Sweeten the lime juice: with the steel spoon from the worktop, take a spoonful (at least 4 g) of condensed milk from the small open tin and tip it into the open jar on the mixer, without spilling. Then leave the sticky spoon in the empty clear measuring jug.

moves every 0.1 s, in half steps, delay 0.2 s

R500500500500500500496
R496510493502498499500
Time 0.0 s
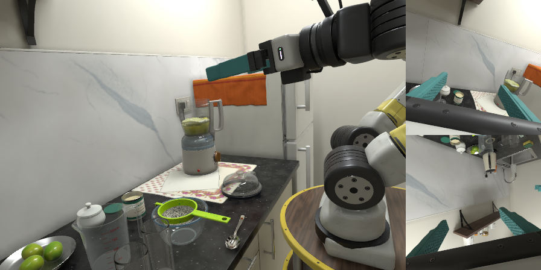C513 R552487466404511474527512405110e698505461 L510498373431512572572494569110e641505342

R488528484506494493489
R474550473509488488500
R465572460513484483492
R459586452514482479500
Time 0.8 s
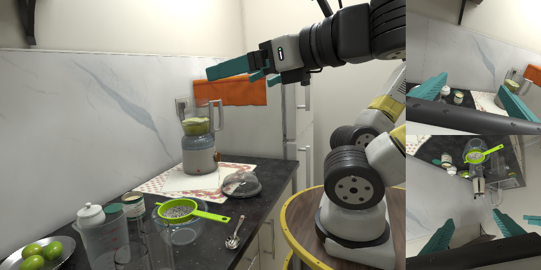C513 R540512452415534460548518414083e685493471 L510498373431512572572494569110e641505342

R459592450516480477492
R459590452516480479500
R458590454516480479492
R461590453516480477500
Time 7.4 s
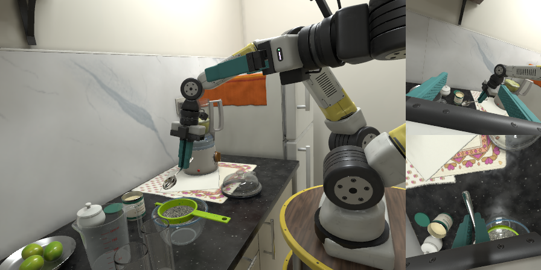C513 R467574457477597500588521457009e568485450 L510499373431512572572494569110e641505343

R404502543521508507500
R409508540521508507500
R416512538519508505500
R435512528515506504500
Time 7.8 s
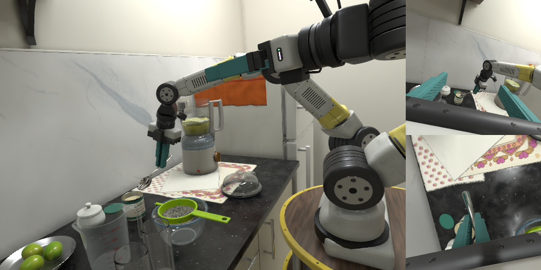C513 R446575467474595516584531456009e551500446 L509499373431512572572494569110e641505343

R458508520511502505500
R482502512
hold
R502498501
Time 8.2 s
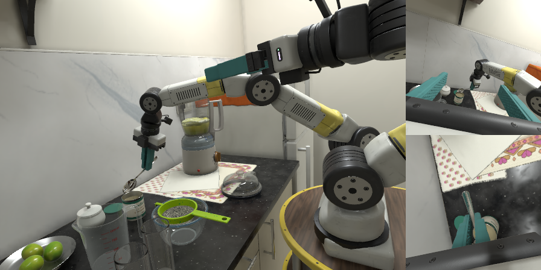C513 R435577471472593525582536456009e542510445 L509499373432512572572494569110e641505343

hold
hold
R504514499504500499500
R506532500508500500500
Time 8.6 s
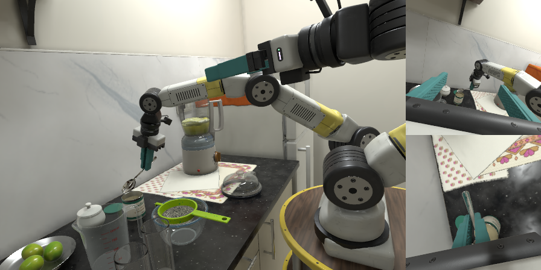C513 R435577471472593525582536457009e542511445 L509499373432512572572494569110e641505343

R505540497513498499500
R503536497514498495500
R498530491515498491500
R496524493515500489500
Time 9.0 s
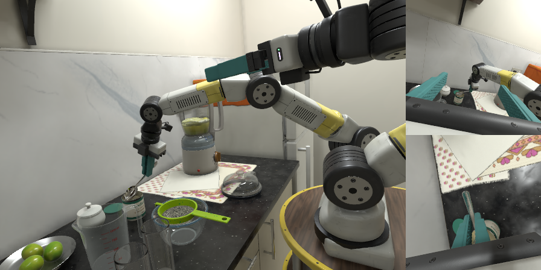C513 R435586470475591533584538461009e541513441 L510499373432512572572494569110e641505343

R497518495515500489500
R499512496513500491500
R501506496
hold
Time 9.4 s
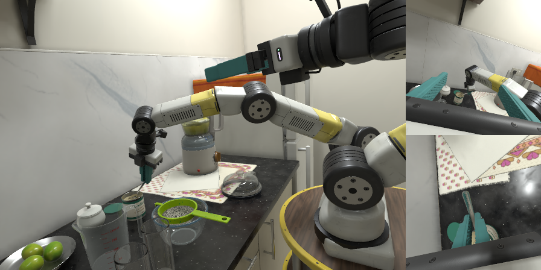C513 R434590469481589542587535465009e535524437 L509499373432512572572494569110e641505343

hold
hold
hold
R515484512464512505500
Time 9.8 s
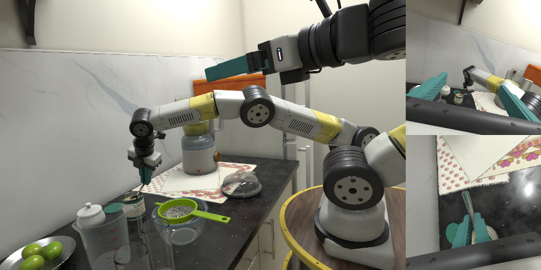C513 R434590469481589542587535465009e535524437 L510499373432512572572494569110e641505343

R525472523427524510500
R524482525411522510500
R518506511413514510500
R510512503429508510500
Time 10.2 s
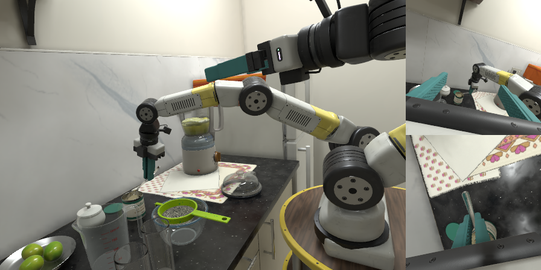C513 R438588472480598505580519443009e539515455 L510499373432512572572494569110e641505343

R504506499450504508500
R502502499474502506500
hold
L504498499
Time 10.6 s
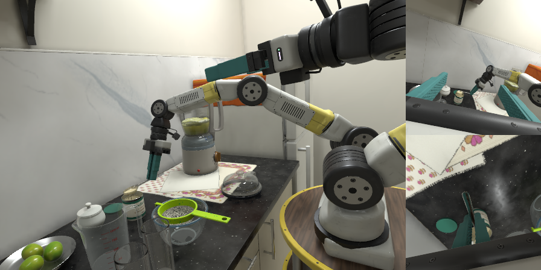C513 R438590472474591469576500435009e541514472 L509499373432512572572494569110e641505342

hold
hold
R504498501
L504498501
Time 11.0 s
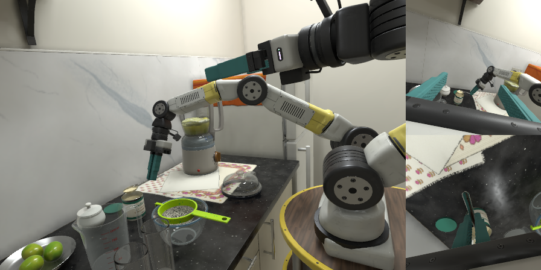C513 R438590472473591469576500435009e541514472 L510499373432512572572494569110e641505342

hold
hold
hold
hold
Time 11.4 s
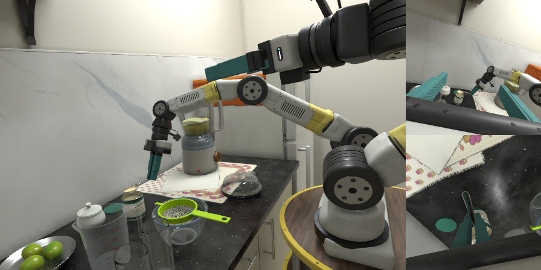C513 R439590472473591469576500435009e541514472 L510498373432512572572494569110e641505343

hold
hold
hold
hold
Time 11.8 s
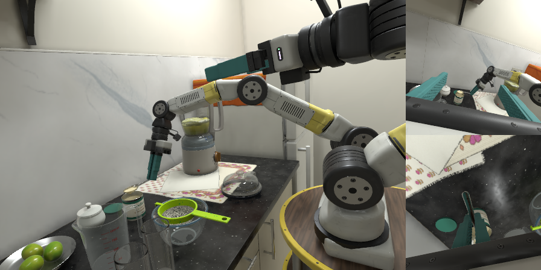C513 R439590472473591469576500435009e541514472 L510499373432512572572494569110e641505343

hold
hold
hold
hold
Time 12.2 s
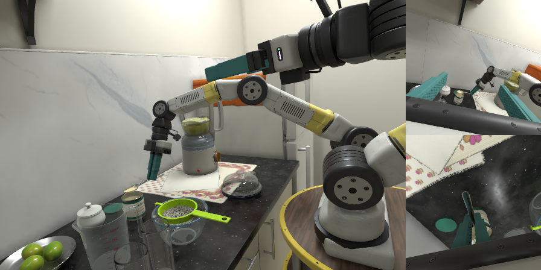C513 R439590472473591469576500435009e541514472 L510499373432512572572494569110e641505343

hold
R502494501
R504478501498500501500
R506458502498502501500
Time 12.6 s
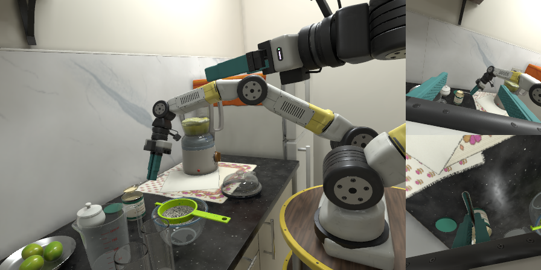C513 R438590472473591469576500435009e541514472 L510499373432512572572494569110e641505343

R516432508497506503500
R527414517495510503500
R544410528498518501500
R557418535498524499500
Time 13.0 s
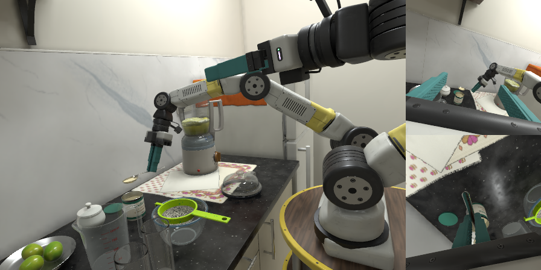C513 R441576474470590468573500432009e546507473 L510499373432512572572494569110e641505343

R564420539500526500500
R567424544501526498500
R569428545501528498500
R571432545501530498500
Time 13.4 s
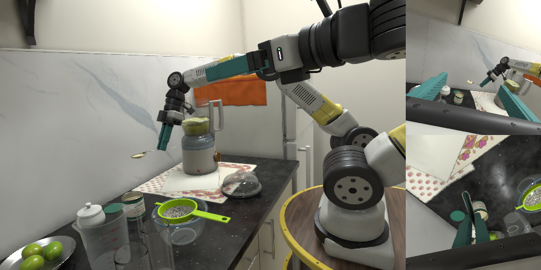C513 R454559483464590474559500419009e562492472 L510498373432512572572494569110e641505342

R574434548501530498500
R578438551501530498500
R578442549501532498500
R580446550501534498500
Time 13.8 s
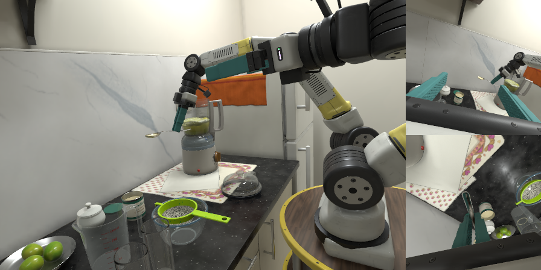C513 R470545493460590483539500408009e578481471 L510498373432512572572494569110e641505342

R581448552501534498500
R583448555501532498500
R583448553501532498500
R583450553501534498500
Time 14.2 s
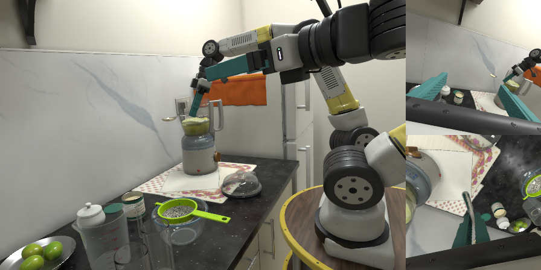C513 R487534504458590493514500401009e595474470 L510498373432512572572494569110e641505342

R581450552501534498500
R581450554501532498500
R575456563505528497500
R562464572511522497500
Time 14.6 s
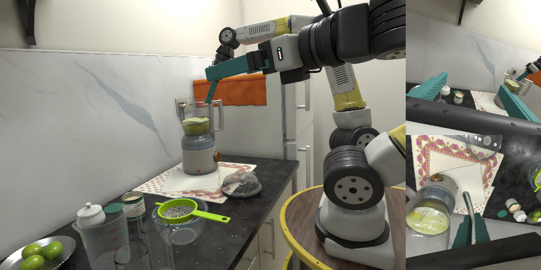C513 R505523516458591504489500401009e609471471 L510498373432512572572494569110e641505342

R542476583518512494500
R524488591522502493500
R510496589525494492500
R504498582529492491500
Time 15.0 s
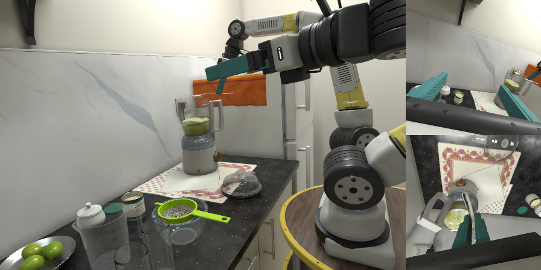C513 R514518534463591519480512403009e611471472 L510498373432512572572494569110e641505342

R499498560532490490500
R497496536534490490500
R494496521536490491500
R494494515536490491500
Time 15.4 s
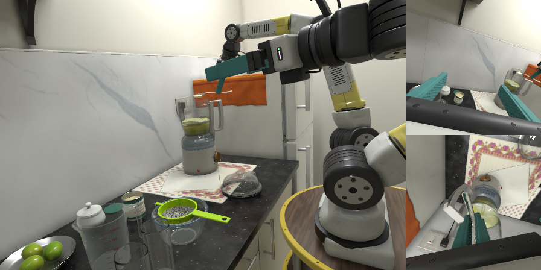C513 R514518548468588536488534407009e606472472 L510498373432512572572494569110e641505343

R493494513534490488500e501498482
R493494513534490488500
R493494511534488490500
R495494513534488490500
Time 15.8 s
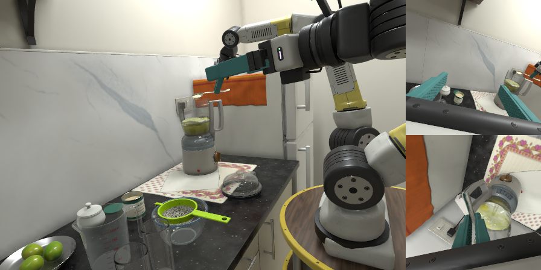C513 R512517551472578556499558418009e607471469 L510498373432512572572494569110e641505343

R495494511534490490500
R496494509533490492500
R497492510533488494500
R498494508533488494500
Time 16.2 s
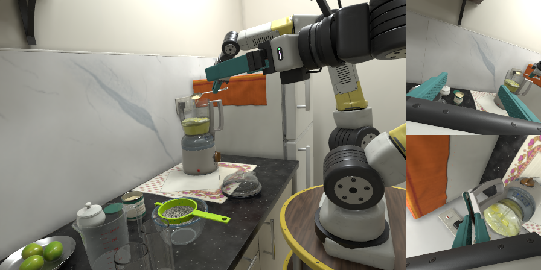C513 R510516554472564571510576436009e609471468 L510498373432512572572494569110e641505343

R498496506526490494500
R499496504519492497500
R499500504517492498500e500498485
R499500502517494498500e490498466
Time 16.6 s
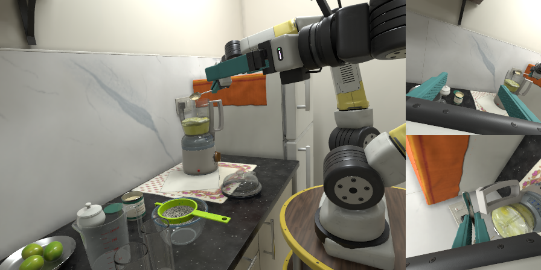C513 R509515555468550580518586453009e612470468 L510498373432512572572494569110e641505342

R496504501516494496500e471498439
R501498504517494496500e455502410
R503490503519492499500e446510391
R505488503519494499500e433522383
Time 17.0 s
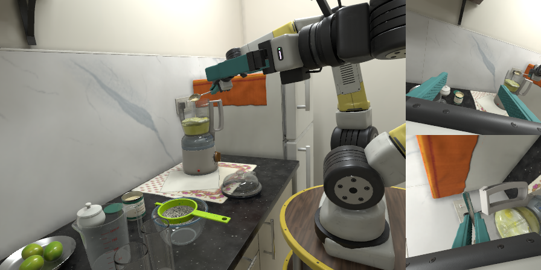C513 R508516556465541584523591465009e606470455 L510498373431512572572494569110e641505343

R503490505523494498500e404544370
R501492504526492496500e377572363
R501494504528490495500
R501494504528490495500
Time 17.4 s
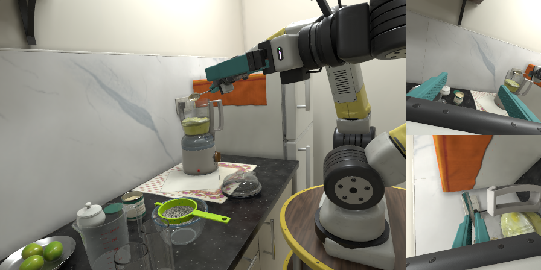C513 R508514557460528588527595482009e586479428 L510498373431512572572494569110e641505343

R499496504526490494500e369626433
R497494503528488495500e388620463
R499494504530488497500e405608484
R499494502523490498500
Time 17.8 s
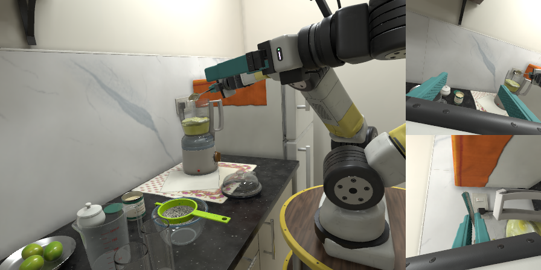C513 R507513557454511588531595504009e559505412 L509499373431512572572494569110e641505343

R501496502515494498500
R503498503509498498500
hold
hold
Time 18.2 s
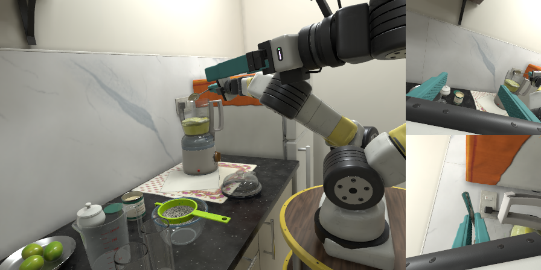C513 R506512558450501586533593518009e549518412 L510498373431512572572494569110e641505343

hold
hold
hold
hold
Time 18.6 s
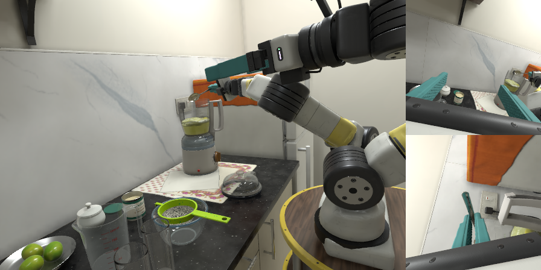C513 R506512558450501586533593519009e548518412 L510498373432512572572494569110e641505343

hold
hold
hold
hold
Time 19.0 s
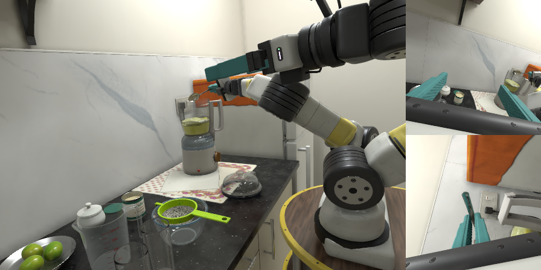C513 R506512558450501586533593518009e548518412 L510499373432512572572494569110e641505342

hold
hold
hold
hold
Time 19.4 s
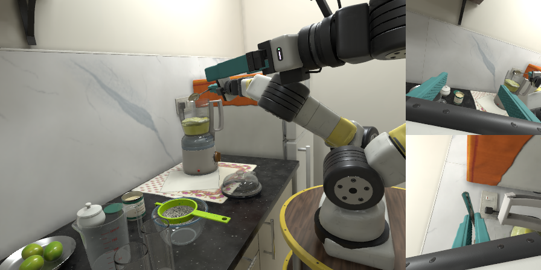C513 R506512558450501586533593518009e548518412 L510499373432512572572494569110e641505342

hold
hold
hold
hold
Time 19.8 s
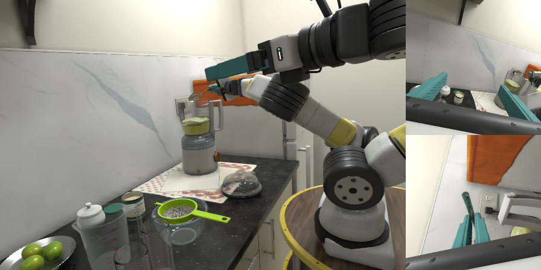C513 R506512558450501586533593518009e548518412 L510499373432512572572494569110e641505342

hold
hold
hold
hold
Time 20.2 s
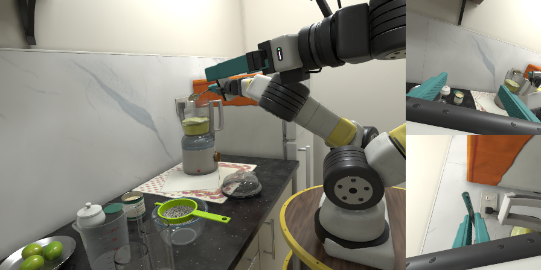C513 R506512558450501586533593518009e548518412 L510499373432512572572494569110e641505342

hold
hold
hold
hold
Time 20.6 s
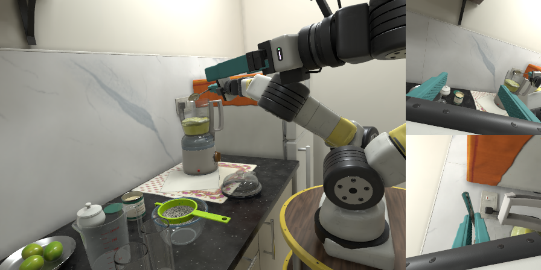C513 R506512558450501586533593518009e548518412 L510499373432512572572494569110e641505343

hold
hold
hold
hold
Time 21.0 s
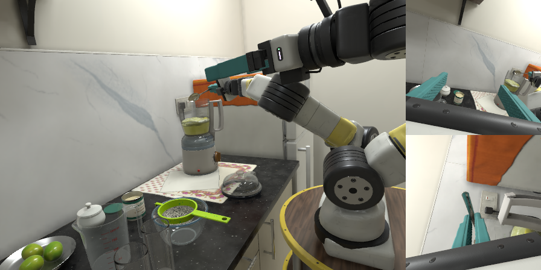C513 R506512558450501586533593518009e548518412 L510499373432512572572494569110e641505343

hold
hold
hold
hold
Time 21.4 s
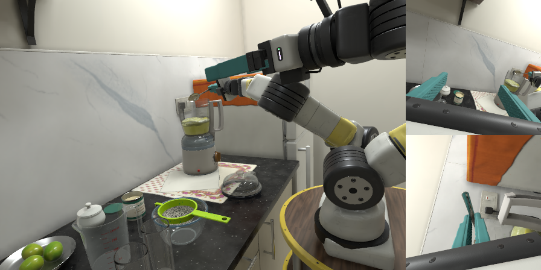C513 R506512558450501586533593518009e548518412 L510499373432512572572494569110e641505342

hold
hold
hold
hold
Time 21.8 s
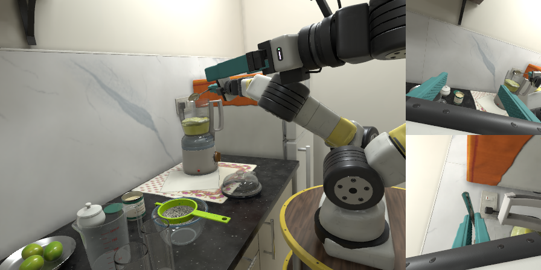C513 R506512558450501586533593518009e548518412 L510499373432512572572494569110e641505342

hold
hold
hold
hold
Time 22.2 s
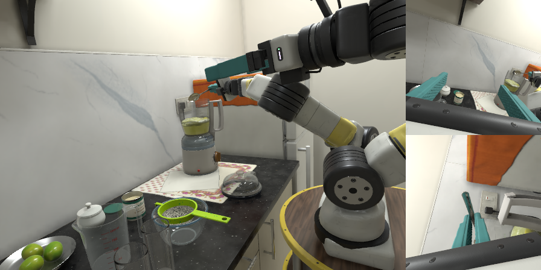C513 R506512558450501586533593518009e548518412 L510499373432512572572494569110e641505342

hold
hold
hold
hold
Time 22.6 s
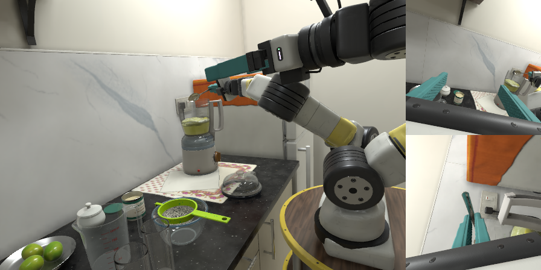C513 R506512558450501586533593518009e548518412 L510499373432512572572494569110e641505342

hold
hold
hold
hold
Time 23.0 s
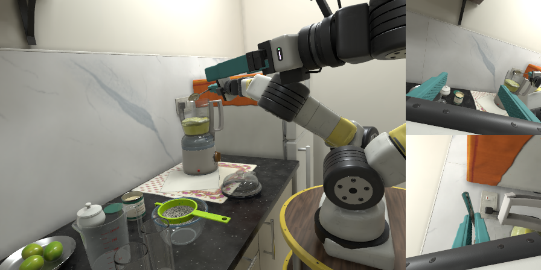C513 R506512558450501586533593518009e548518412 L510499373432512572572494569110e641505343

hold
hold
hold
hold
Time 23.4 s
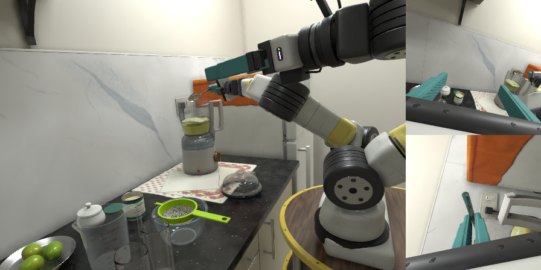C513 R506512558450501586533593518009e548518412 L510499373432512572572494569110e641505343

hold
hold
hold
hold
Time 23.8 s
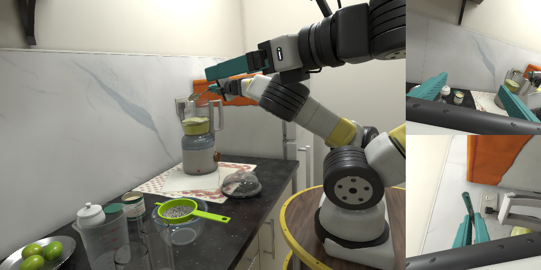C513 R506512558450501586533593518009e548518412 L510499373432512572572494569110e641505342

hold
hold
hold
hold
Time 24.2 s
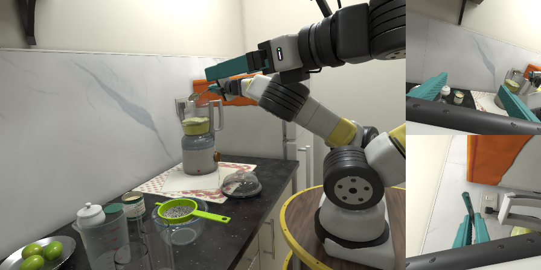C513 R506512558450501586533593518009e548518412 L510499373432512572572494569110e641505342

hold
hold
hold
hold
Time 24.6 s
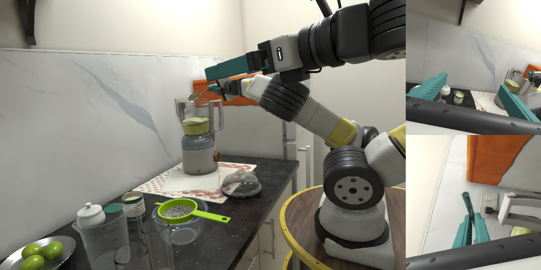C513 R506512558450501586533593518009e548518412 L510499373432512572572494569110e641505343

hold
hold
hold
hold
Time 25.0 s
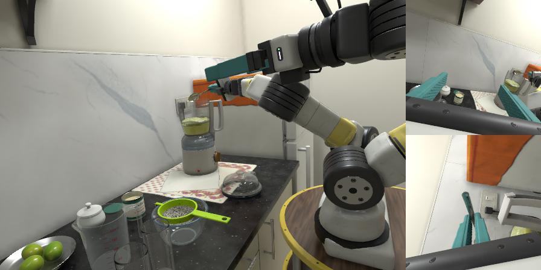C513 R506512558450501586533593518009e548518412 L510499373432512572572494569110e641505342

hold
hold
hold
hold
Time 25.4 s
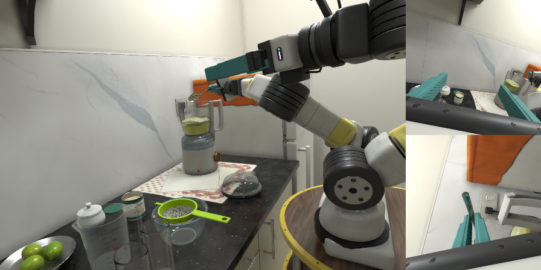C513 R506512558450501586533593518009e548518412 L510499373432512572572494569110e641505342

hold
hold
hold
hold
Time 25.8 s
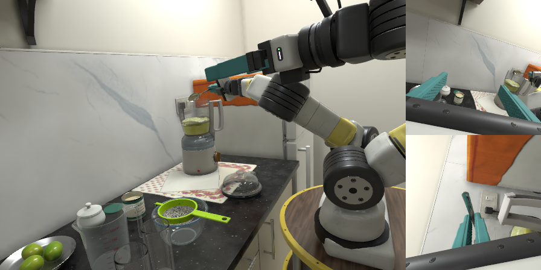C513 R506512558450501586533593518009e548518412 L510499373432512572572494569110e641505342

hold
hold
hold
R502496499500498500500
